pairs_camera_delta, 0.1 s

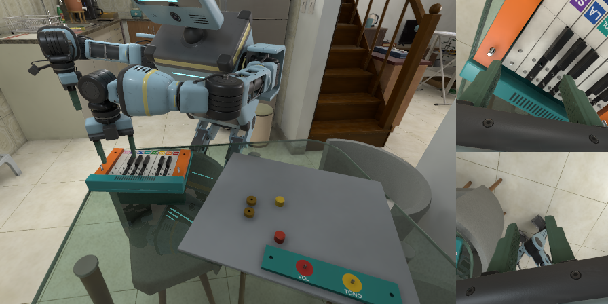R -555 -174 863, -2 83 56, -61 -45 65, 32. L -324 11 696, -2 84 55, 92 -20 34, 71. Base. Camera 479, 2 -83 -55

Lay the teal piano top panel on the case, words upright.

R: position x=+0 y=+0 z=+0 | L: position x=+21 y=+7 z=-10 rotation rx=+0.2 ry=-8.0 rz=-5.2 | base forward=+0 left=+0 turn_left=+0.0
